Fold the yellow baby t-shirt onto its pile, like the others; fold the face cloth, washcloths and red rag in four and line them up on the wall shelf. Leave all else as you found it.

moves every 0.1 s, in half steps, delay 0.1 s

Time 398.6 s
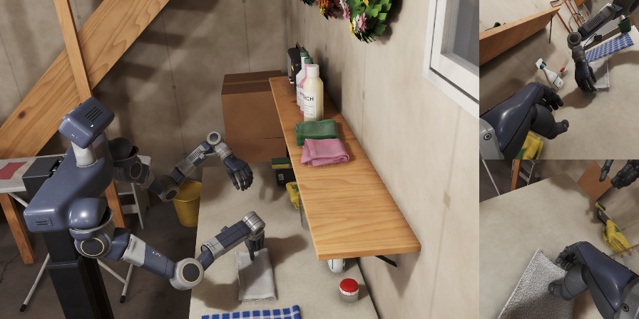C528 R481787603500600496498504600044t515518624i521576625m504576625r487577622l473579609e431740525 L474748662520594472444534576030t515476624i521431625m504431625r487431622l472429609e391750675

hold
R498500498
hold
R498502498
R498504498
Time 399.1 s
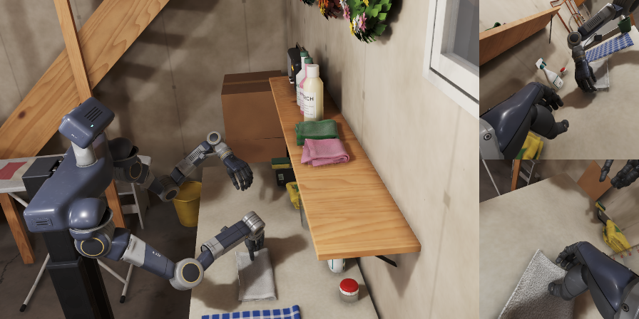C528 R481787603500600496498504600044t515518624i521576625m504576625r487577622l473579609e431740525 L474748662520594472444534576030t515476624i521431625m504431625r487431622l472429609e391750675

R497506497
R497506497
R498506498
R498506498
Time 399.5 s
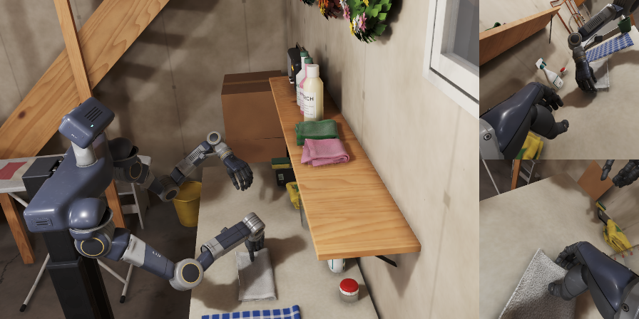C528 R481789603500600496498504600043t515518624i521576625m504576625r487577622l473579609e430741525 L474748662520594472444534576030t515476624i521431625m504431625r487431622l472429609e391750675

hold
R497506497
hold
Rt500501500r500497500l500497500
R498506498t501506500i500498500m500499500r500494500l500494500
R498506498500500500500t501510499i500495500m500497500
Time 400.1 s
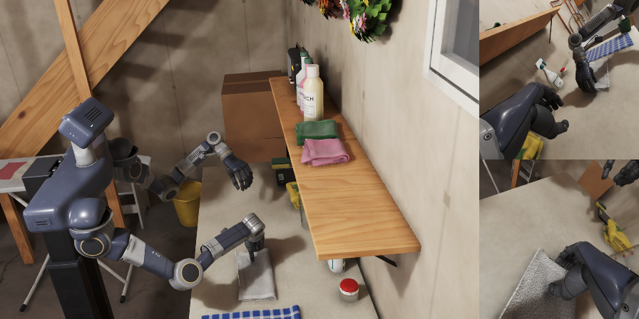C528 R481789603500600496498504600044t515517624i521576625m504576625r487576622l473579609e430741525 L473748662520594472444534576030t515476624i521431625m504431625r487431622l472429609e391750675

Rt501514498i500494499m500497499
Rt501516497i500493499m500496499r500498500l500498500
Rt501514497i500494499m500496499r500497500l500497500
Ri500495500m500496500r500497500l500497500
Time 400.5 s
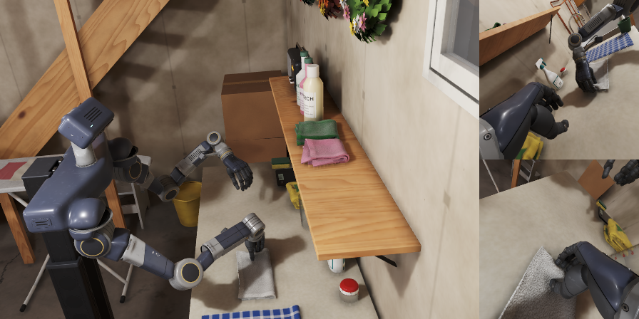C528 R481789603500600495498505600029t515527623i521570624m504573624r487571622l473573609e430741525 L474748662520594472444534576030t515476624i521431625m504431625r487431622l472429609e391750675

Rt500504500m500497500r500496500l500496500
R497504497m500497500
Ri500498500m500497500r500497500l500496500
R497506497t500502500r500497500
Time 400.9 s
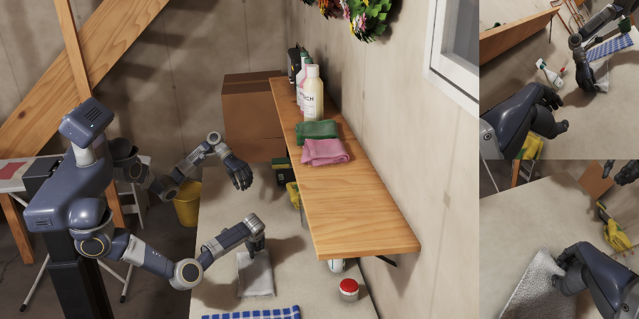C528 R481789603500600496498504600018t516534622i521566625m504569624r487567622l473569609e430741525 L474748662520594472444534576030t515476624i521431625m504431625r487431622l472429609e391750675

Ri500498500m500498500r500497500l500497500
Rt500503500i500497500m500498500r500497500l500498500
Rt501506499i500496499m500497500l500498500
Rt501508498i500495499m500497500
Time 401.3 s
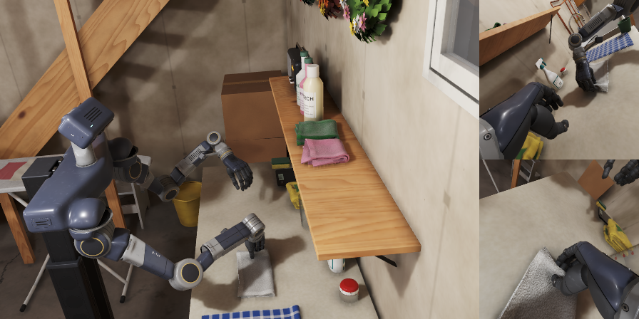C528 R481789603500600496498504600016t515535622i521565625m504566624r487563622l473565610e430741525 L473748662520594472444534576030t515476624i521431625m504431625r487431622l472429609e391750675

Rt501512496i500493498m500496499r500498500l500498500
R496504499t501514496i499492498m500495499l500498500
R496504499t502514495i499491497r500498500
Rt502517493i499489496m500495498r500498500l500498500
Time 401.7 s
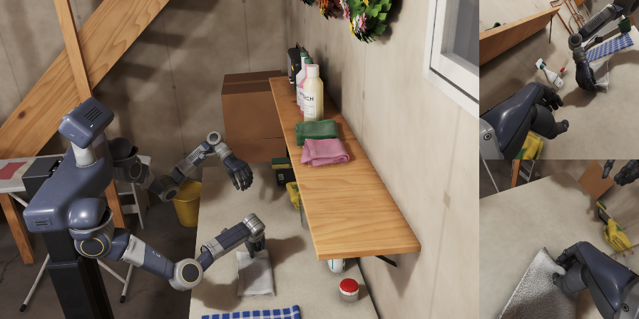C528 R481789603500600496498504600008t515539621i521562624m504563624r487561622l473563610e430741525 L474748662520594472444534576030t515476624i521431625m504431625r487431622l472429609e391750675

R497506497t503523489i500485495m500493497r500498500l500498500
Rt503524489i500485495
Rm500493498
Rt503524488i499484494m500493498r500498500l500499500
Ri499483494m501492498l500498500
Rt503525488r500497500
Ri499482494
Rt503526487m500492497l500499500
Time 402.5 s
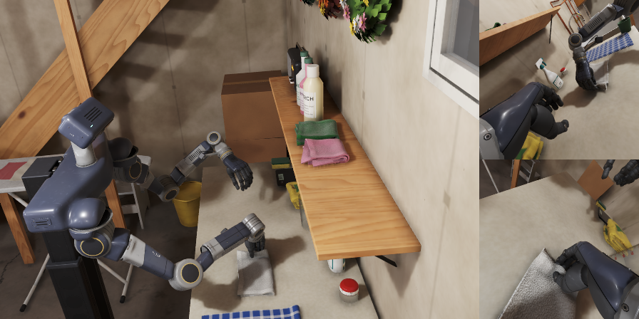C528 R481789603500600496498504600004t516541622i521561625m504560624r487558622l472559610e430741525 L473748662520594472444534576030t515476624i521431625m504431625r487431622l472429609e391750675

R497508497i499481493m500491497r500498499l500498500
hold
Rt503527487
R497508497m500491496r500498500
Rt503527486l500499500
R497506497t503527486i498481493m500490496 L498496498
R497494495 L501488494500500498500
R496476491 L502476490498498498500
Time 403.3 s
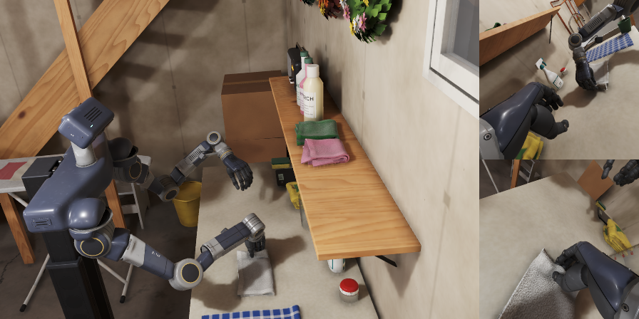C528 R481789603500600496498504600004t516541622i522561625m504559625r487555622l472556609e430741525 L474747662520594472444534575030t515476624i521431625m504431625r487431622l472429609e392749675

R497454487t503528486i498480492r500498500l500499500 L503462486497498497500e506488509
R499434484 L504450482497498495500
R499430477502502500500 L505452477497496495500
R498432469504508501500m501490496 L506460473
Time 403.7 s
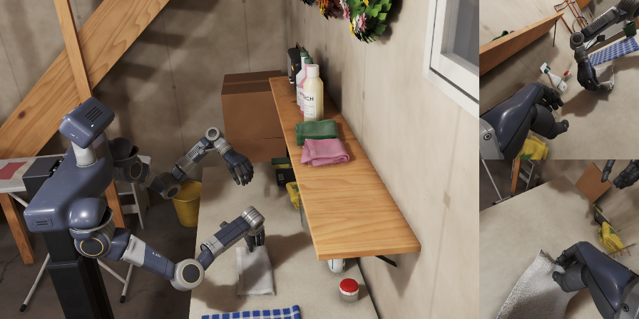C528 R481779601500600496498504600003t516541622i522561626m504559625r487554622l472555609e431739523 L475739659523593471444537574030t515476624i521431625m504431625r487431622l472429609e393747677

R499434467504510501500t503529485 L506464471497498497500
R499434467504510499500 L506464471497498497500
R499434467504510499500i498479492 L506464473497498497500
R499434467504512501500e508484473 L506464473497498497500
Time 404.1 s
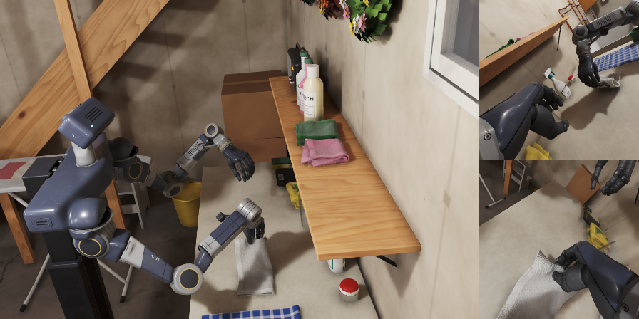C528 R481764594500600499506501600003t516541623i522561626m504559625r487554622l472555609e432738517 L477731653525592469443540572030t515476624i521431625m504431625r487431622l472429609e396746677

R499434467504510501500m500489495l500499500 L506464471497498497500
R499438465504512501500r500499499 L506466471497498497500
R502442464506518499500 L506468471497498497500
R502448462507524497500 L507470469497498497500
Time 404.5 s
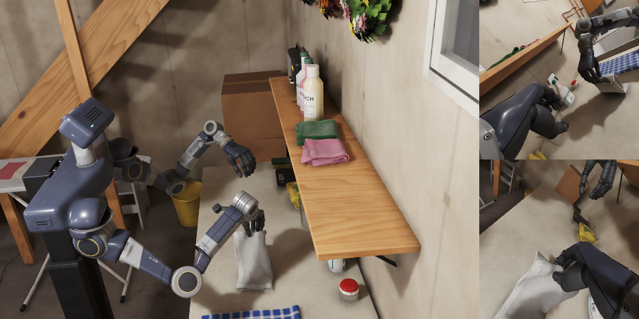C528 R481752588500600502513498599003t516541623i524560626m504559626r487554622l472555609e433735511 L479725648527590467443543570030t515476624i521431625m504431625r487431622l472429609e399744677

R505452458505528497500r500499500 L505472466497498497500
R505456456505530497500 L505474466
R505456456507532497500 L505474466498498498500
R505456458507534497500 L505474466497498497500e512490501
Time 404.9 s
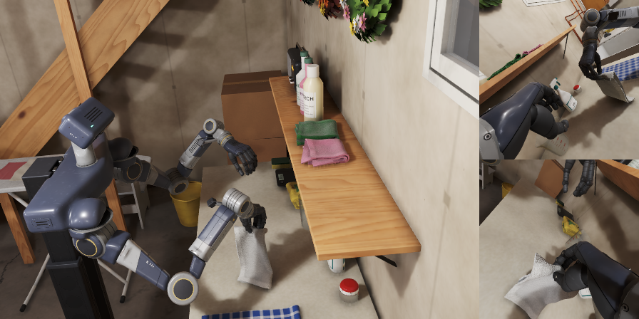C528 R483741579503600506533493594003t515541623i524560626m504559626r487553622l472554609e431736505 L480719641529589465443545569030t515476624i521431625m504431625r487431622l472429609e403742676

R505456458505534497500 L506474464497498497500
R505456458505532497500 L507476467
R505456456507532497500e497490475 L507476467498498498500
R505458458507532497500 L505474466497498495500
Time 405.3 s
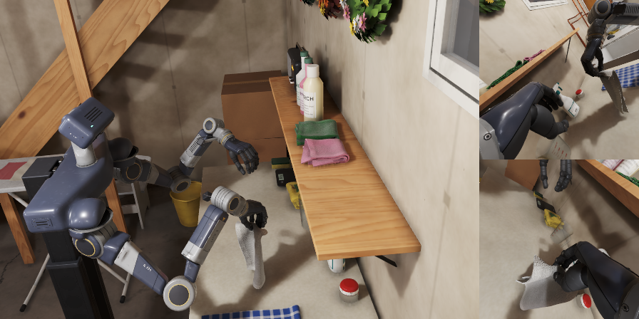C528 R484731569508599510558488581003t513541622i524559626m504559626r487553622l472554609e430735500 L483713633531588464442547567030t515476624i521431625m504431625r487431622l472429609e406740676

R505458458505532497500t506529485 L505474466
R506458460505532495500 L505476466497498497500
R508466465503532495500 L505482468
R509474469504534493500 L504486470498498498500
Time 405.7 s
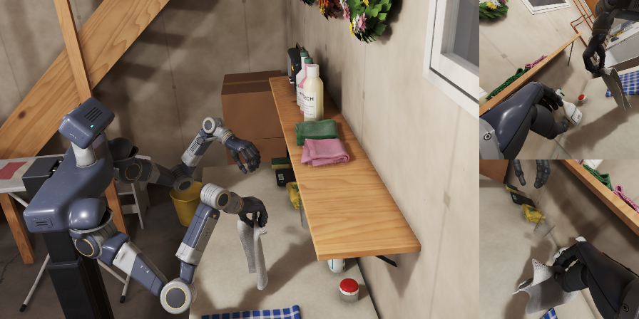C528 R486722561513598511575482564002t512542622i524558626m504560626r487554622l472554609e429733496 L484708626533587463442550565030t515476624i521431625m504431625r487431622l472429609e409738675

R510476471504534493500 L504486470
R508478471502532492500 L502486470498498498500
R508476471502532492500 L502484470
R510476473504532493500m501487494 L504484470498498498500
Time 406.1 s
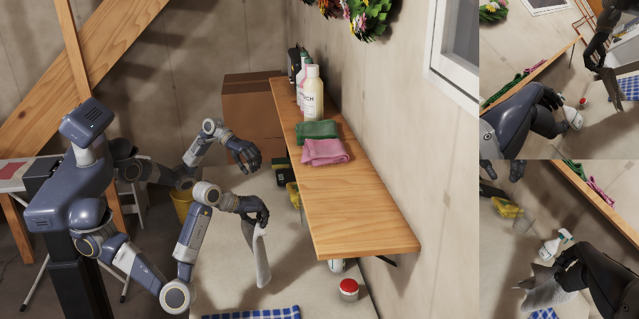C528 R489717554521597509587477543002t511542622i524558625m504560626r487554622l472554609e429732494 L486705620535586462442551564030t515476624i521431625m504431625r487431622l472429609e412737673

R510478473504532493500 L504486470497498497500
R510478473502532492500r501498499 L504488470
R510476473502532492500 L504486470
R510478473502532490500e507484497 L504486472498498498500
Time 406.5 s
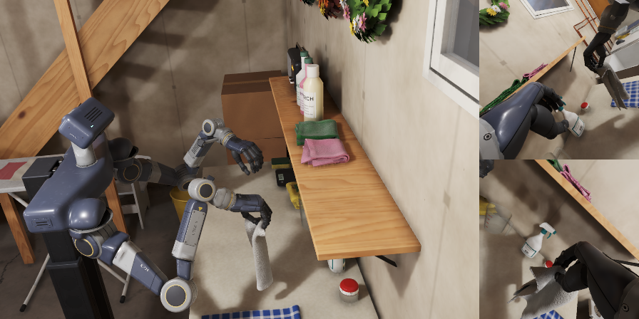C528 R492712548529596505594471520002t511542622i524557625m505560626r487554622l472554609e430730494 L487702613536585461442553562030t515476624i521431625m504431625r487431622l472429609e415736671

R507482477502526492500 L501490478
R504486482501518496500 L499492484
R502492492500510498500 L500494492
L498498498
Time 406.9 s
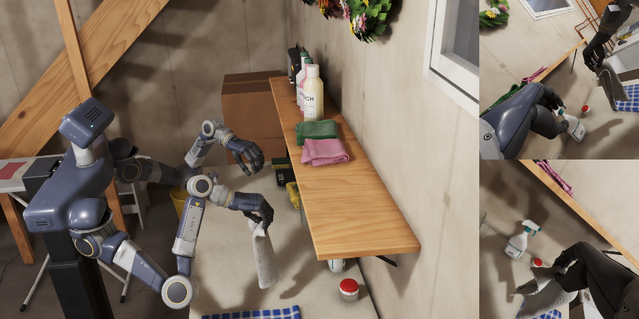C528 R494709544533594501594467503002t510542622i524557625m505561626r487554622l472554609e432727494 L488700609537584461442554561030t515476624i521431625m504431625r487431622l472429609e418734670

hold
hold
hold
hold
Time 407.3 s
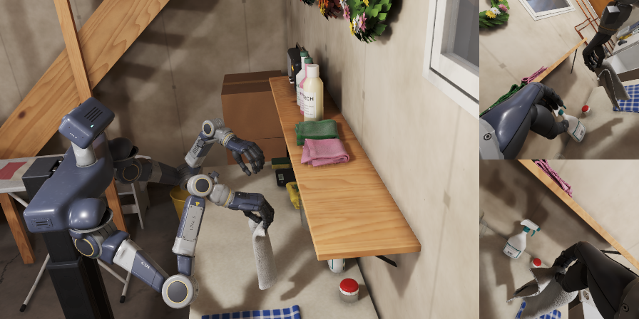C528 R494709544534594501594466503002t510542622i524557625m505561627r487554622l472554609e432727494 L488700609537584461442554561030t515476624i521431625m504431625r487431622l472429609e418734669

hold
R498500502
hold
hold
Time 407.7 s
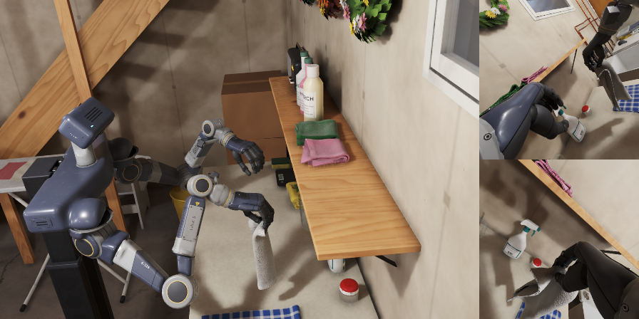C528 R494709544534594501594466503002t510542622i524557625m505561627r487554622l472554609e432727494 L488700609537584461442554561030t515476624i521431625m504431625r487431622l472429609e418734669

hold
hold
hold
R496492499e500494500 L498492498e499492504
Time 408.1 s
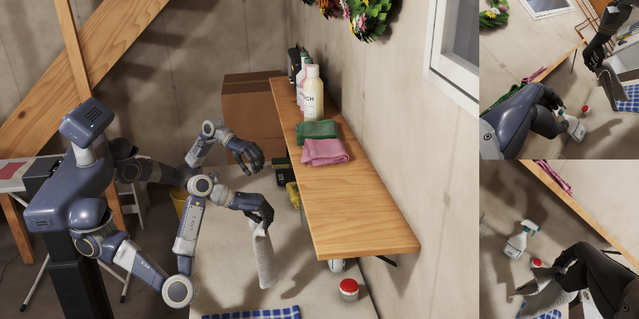C528 R494709544534594501594466503002t510542622i524557625m505561627r487554622l472554609e432727494 L488700609537584461442554561030t515476624i521431625m504431625r487431622l472429609e418734669

R496482499e500484500 L498482500e499482504
R496472499e498474500 L496472499e498472502
R496464499e498466500 L496464499e498466500
R498456498e500458500 L496454499e500458500
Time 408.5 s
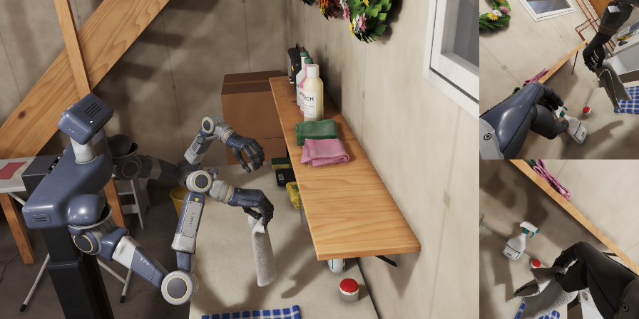C528 R494705544534594501594466503002t510542622i524557625m505561627r487554622l472554609e432724494 L488696609537584461442554561030t515476624i521431625m504431625r487431622l472429609e418730670

R498448498e504450501 L498446500e504452501
R498446500e505450503 L498446500e506450501
R498452502e503456503 L498452500e504456499
R498456500e502458500 L498456500e500460498
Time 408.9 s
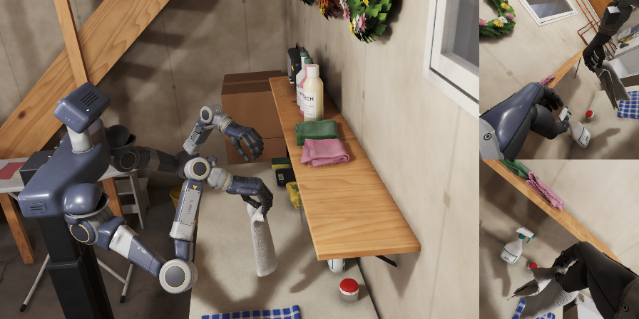C528 R494694544533594501594466503002t510542622i524557625m505561627r487554622l472554609e432714494 L488685609537584461442554561030t515476624i521431625m504431625r487431622l472429609e418720670

R496456499e500458500 L496458499e500460500
R496460499e500462500 L496460499e498462500
R496458499e500460500 L496458499e500462498
R498460500e500460500 L498460500e500462498
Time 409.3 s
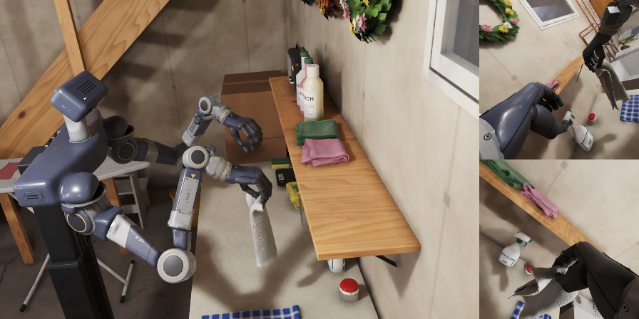C528 R494685544533594501594466503002t510542622i524557625m505561627r487554622l472554609e433705494 L488676609537584461442554561030t515476624i521431625m504431625r487431622l472429609e418711670

R498460498e498462500 L498462500e498462500
R498456498e500460502 L498456500e500458500
R496454499e502456502 L496452499e502456498
R496458501e500460500 L497458497e500460498
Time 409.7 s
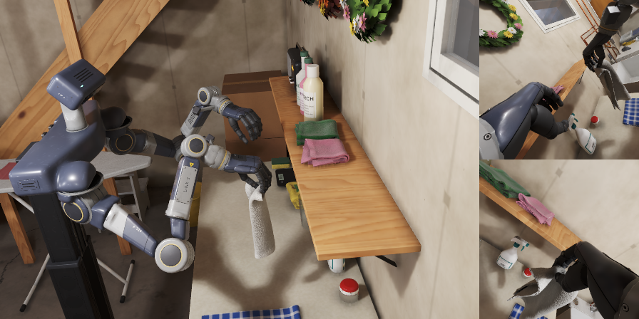C528 R494676544534594501594466503002t510542622i524557625m505561627r487554622l472554609e433696494 L488666609537584461442554561030t515476624i521431625m504431625r487431622l472429609e418702670

R496456499e500458500 L497458497e500460500
R498458500e500458500 L498458500e500460500
R498458500e500460500 L498456500e500460500
R496458499e500460500 L498458500e500460498
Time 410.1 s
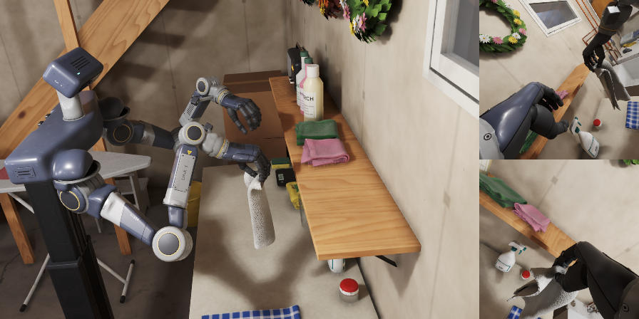C528 R494667544534594501594466503002t510542622i524557625m505561627r487554622l472554609e433686494 L488658609537584461442554561030t515476624i521431625m504431625r487431622l472429609e418693670

R496458499e500460500 L496458499e500460498
R496460499e500462500 L496460499e498462498
R498462500e498464500 L496462499e498464500
R498468500e496468499 L496468499e494468499
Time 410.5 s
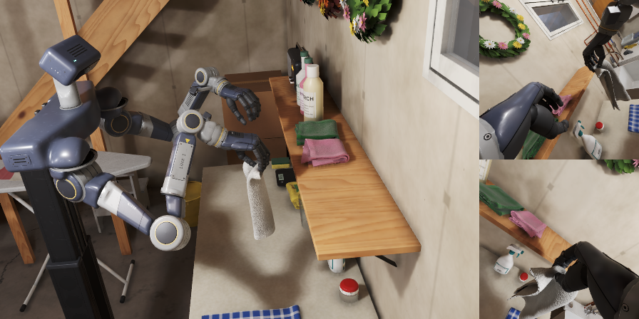C528 R494658544534594501594466503002t510542622i524557625m505561627r487554622l472554609e432678494 L488649609537584461442554561030t515476624i521431625m504431625r487431622l472429609e418684670

R497478497e496478499 L496478499e495478497
R496488499e498490500 L498488500e498490498
R498496500 Le500498500
hold
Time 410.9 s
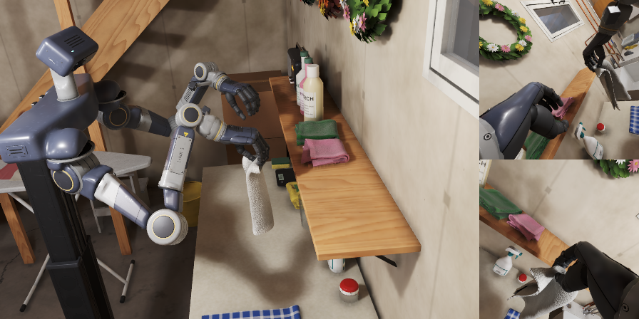C528 R494654544534594501594466503002t510542622i524557625m505561627r487554622l472554609e432673494 L488645609537584461442554561030t515476624i521431625m504431625r487431622l472429609e417679670

hold
L496498499
hold
hold
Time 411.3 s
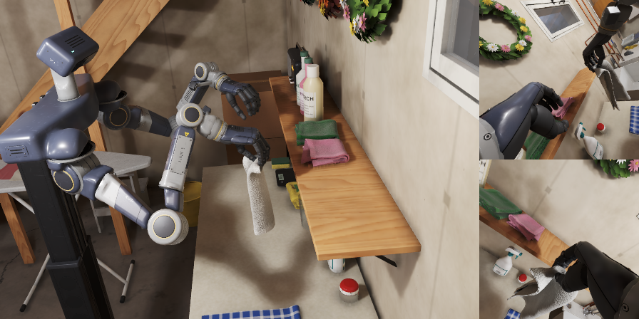C528 R494654544534594501594466503002t510542622i524557625m505561627r487554622l472554609e432672494 L488645609537584461442554561030t515476624i521431625m504431625r487431622l472429609e417679670

hold
hold
hold
hold
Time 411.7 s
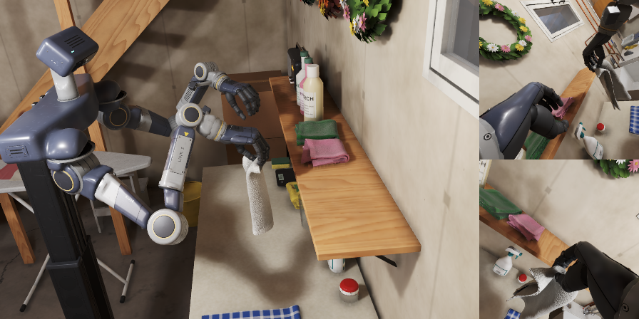C528 R494654544534594501594466503002t510542622i524557625m505561627r487554622l472554609e432672494 L488645609537584461442554561030t515476624i521431625m504431625r487431622l472429609e417679670

hold
hold
hold
hold
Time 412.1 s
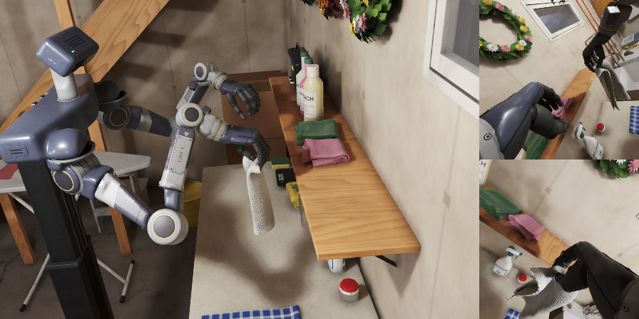C528 R494654544534594501594466503002t510542622i524557625m505561627r487554622l472554609e432672494 L488645609537584461442554561030t515476624i521431625m504431625r487431622l472429609e417679670

hold
hold
hold
hold
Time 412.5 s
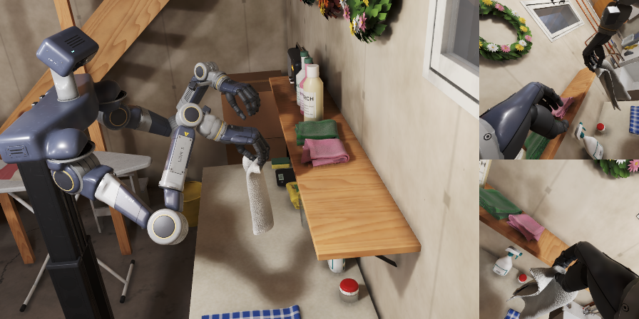C528 R494654544534594501594466503002t510542622i524557625m505561627r487554622l472554609e432672494 L488645609537584461442554561030t515476624i521431625m504431625r487431622l472429609e417679670

hold
R508498500
R523498499500500498500
R539496500501500496500
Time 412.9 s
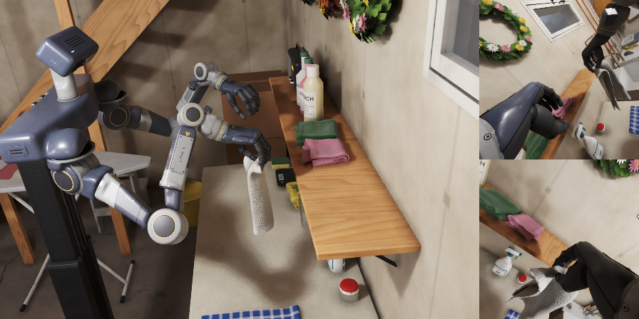C528 R496654544534594501594466503002t510542622i524557625m505561627r487554622l472554609e432672494 L488645609537584461442554561030t515476624i521431625m504431625r487431622l472429609e417679670

R551496501501500494500
R555496501502502492500
R555494501500502492500
R555494501499500494500
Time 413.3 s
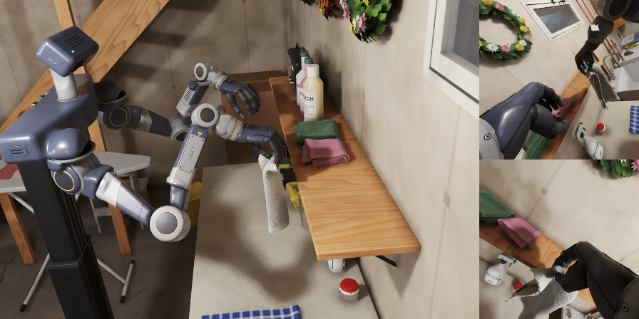C528 R508654544537593501593463502002t510542622i524557625m505561627r487555622l472554609e433671496 L488645609537584461442554561030t515476624i521431625m504431625r487431622l472429609e417679670

R555496501501500494500e509484506
R555498501501500494500
R553500501499500494500
R553502501500500492500
